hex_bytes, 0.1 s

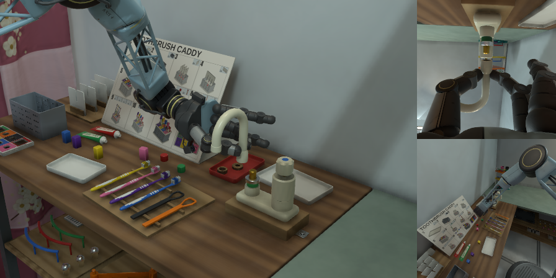R 68 529 1059, 73 21 -65, 67 -1 74, 12, tips 0 -19 175, 30 95 176, 0 16 177, -30 108 170. Camera 683, 0 44 90, 100 0 0

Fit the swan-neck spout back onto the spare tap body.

7F17FA8617FC7EE812FFF800800800800800800800800800800800800
